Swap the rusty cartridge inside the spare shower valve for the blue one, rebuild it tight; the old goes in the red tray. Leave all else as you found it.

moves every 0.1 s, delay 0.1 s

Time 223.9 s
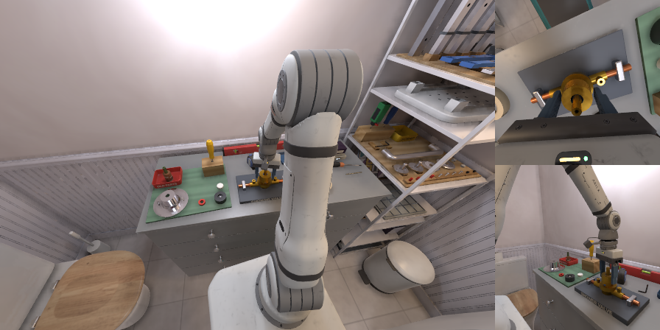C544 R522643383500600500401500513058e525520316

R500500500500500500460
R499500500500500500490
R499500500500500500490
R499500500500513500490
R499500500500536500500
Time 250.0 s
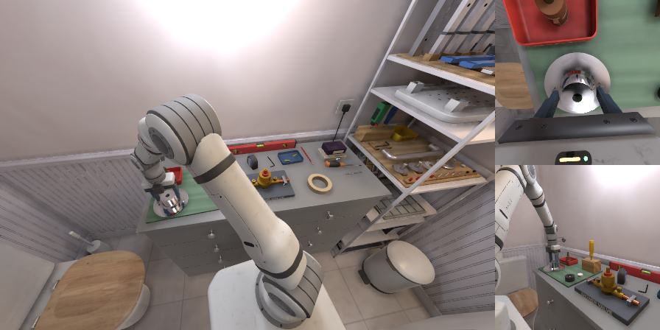C544 R415650361500600500598500519072e475536315

R500499500500500500460
R500500500500500500460
R500500500500500501490
R500499500500500501490
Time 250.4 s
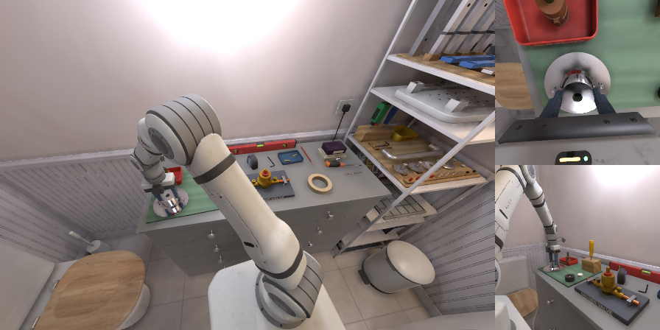C544 R415651360500600500598500519058e475536315

R500497500500500500490
R500494500
R500491500
R500489500
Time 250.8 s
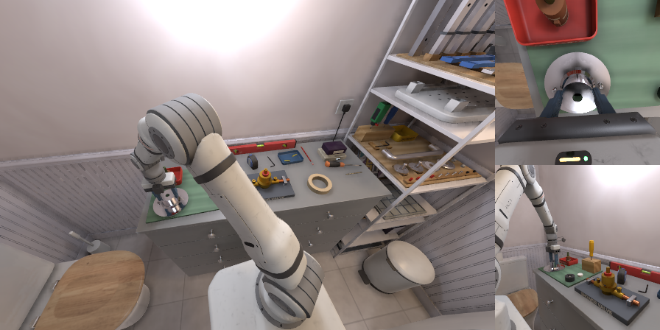C544 R416650360500600500598500519058e475535315

R501479500
R502468500
R506456501
R512450503
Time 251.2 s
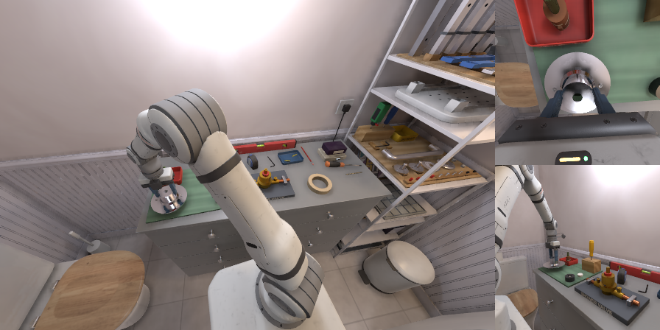C544 R416642360500600500598500519058e478532313

R520448505
R529452506
R538462508
R545472510500501500500
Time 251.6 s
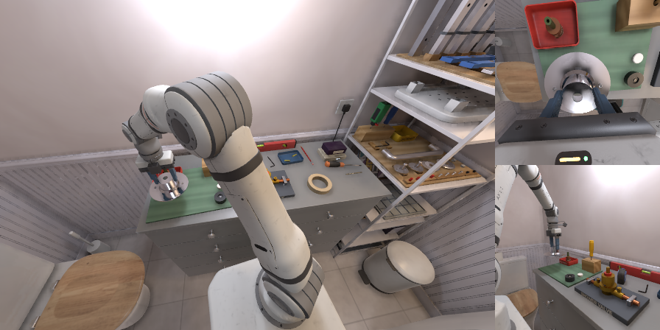C544 R424621362500600500598500520058e489525307

R551482511
R554490512
R555496512500501499500
R555498512
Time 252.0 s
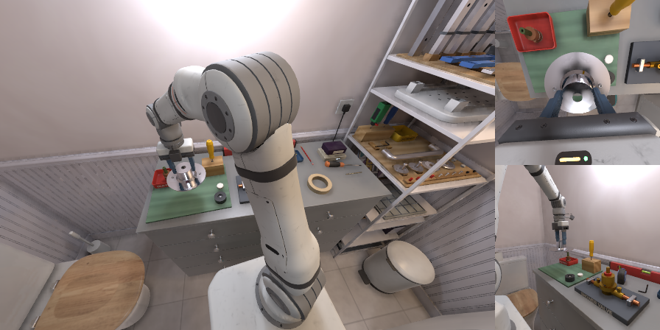C544 R444613366499600500598501519058e503518303

R555499512
R555500512500501500500
R555500512
R555499512
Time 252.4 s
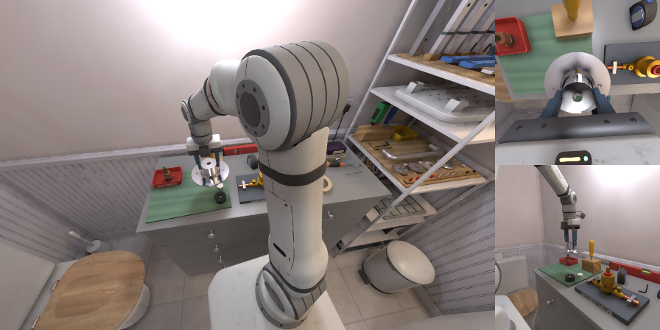C544 R467613371500600500598500517058e513515299

R556499512500501499500
R555499512
R555500513500501499500
R555501513
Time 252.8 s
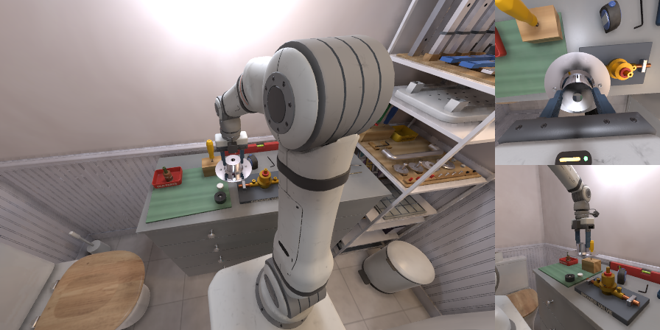C544 R490613376500600500599500516058e520514297

R554502513500501500500
R552503512
R543505510
R532507507501501499500
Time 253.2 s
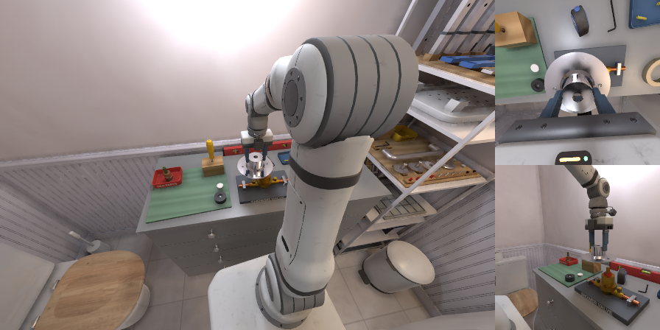C544 R513613380499600500599501515058e524514297

R518507504
R509506502
hold
R501501501
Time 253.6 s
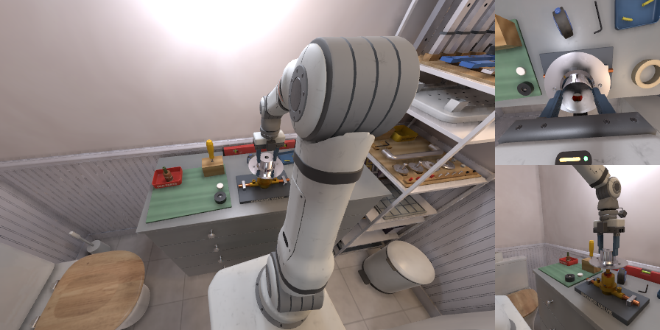C544 R522616382500600500599500514058e526514300

hold
hold
hold
R500506499
R500515499
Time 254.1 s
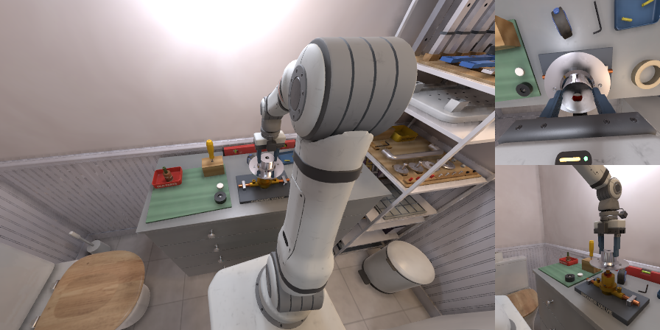C544 R523617383500600500599500514058e526515300

R500525499
R499530500
R499529500
R500524499500499500500
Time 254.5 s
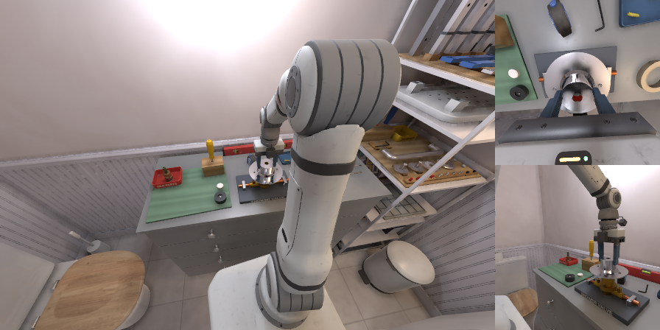C544 R523627382500600500599500514058e526516305

R501517499
R500510499
R500505500
R500502500
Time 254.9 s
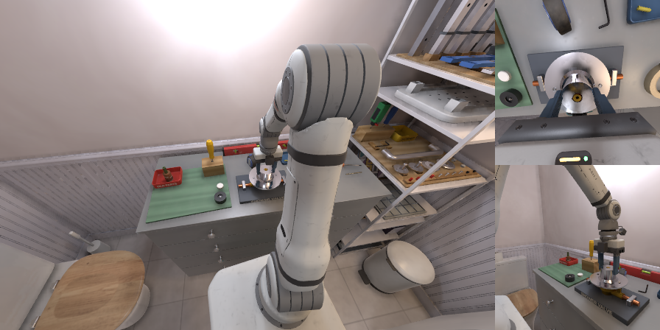C544 R523635382500600500599500515058e525517310

R500501500
R500501500
R500502500
R500502500
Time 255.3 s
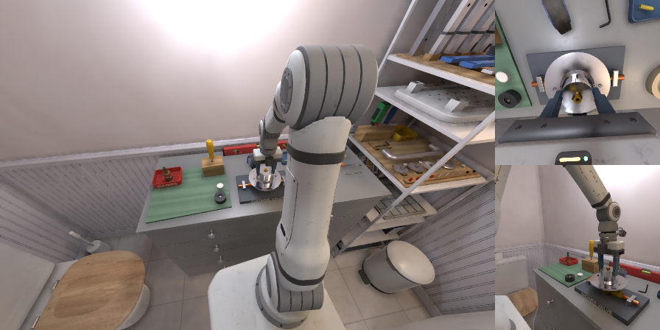C544 R522636382500600500599500515058e525518310

hold
hold
R500497499
R500495500
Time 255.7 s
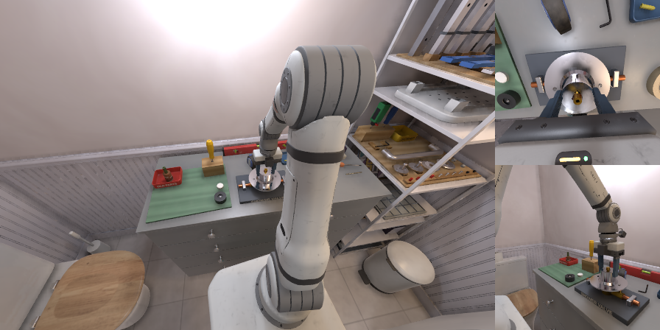C544 R522637383500600500599500515058e525518311

R500494500
R500495500
hold
R500500500
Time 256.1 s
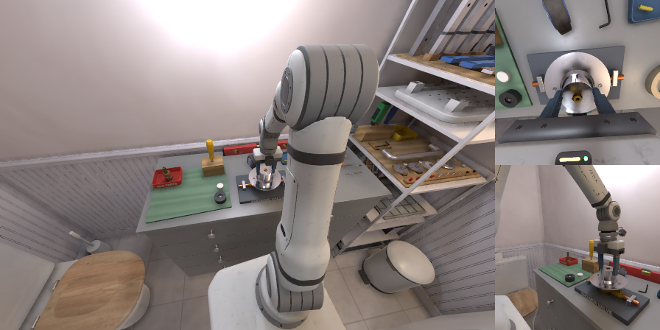C544 R522635382500600500599500515058e525518310

R500502500
R500502500
R500503499
R500504499
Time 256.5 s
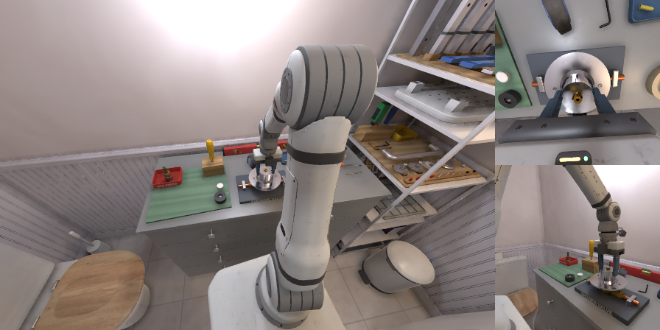C544 R522636382500600500599500515058e525518310

R500506500
R500507500
hold
hold
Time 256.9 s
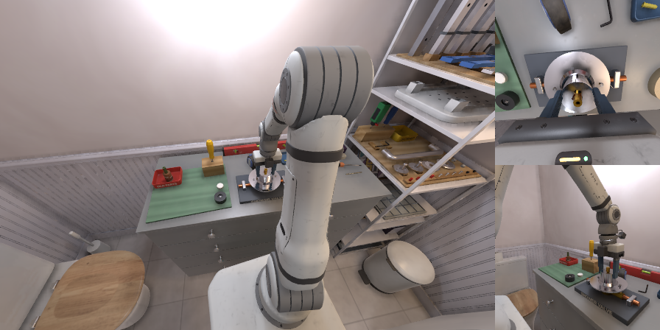C544 R522639382500600500599500515058e525518312

hold
hold
hold
hold
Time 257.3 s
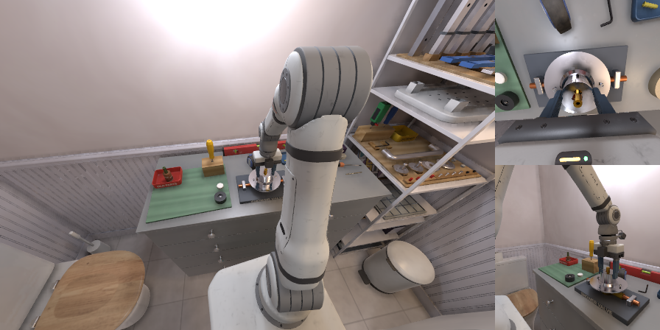C544 R522639383500600500599500515058e525518312

hold
hold
hold
hold
